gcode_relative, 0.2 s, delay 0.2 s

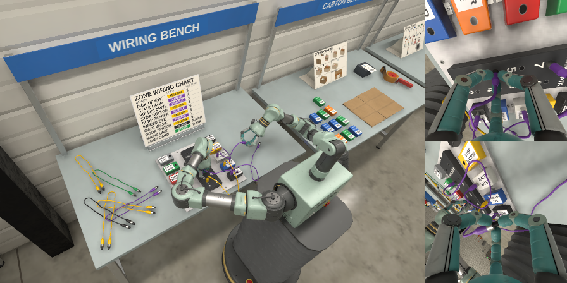R 452 -31 149, 0 64 -77, -87 -38 -32, 13, tips 0 -16 132, 11 6 132, -13 7 132. L 469 256 71, 0 -2 -100, 96 29 -1, 12, tips 0 12 146, 12 -7 146, -13 -7 147. Base. Camera -163 764 1332, 48 -42 -77, -58 -81 9

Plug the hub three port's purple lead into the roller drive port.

T1 G91 G1 X0.0 Y0.0 Z0.0 A0.0 B0.0 C0.0 S0.0
T2 G91 G1 X0.0 Y0.0 Z0.0 A0.0 B0.0 C0.0 S25.2
T2 M100 (thumb) 0.0 4.3 0.3
T2 M100 (index) 3.3 -1.9 0.4
T2 M100 (middle) -3.6 -2.0 -0.5
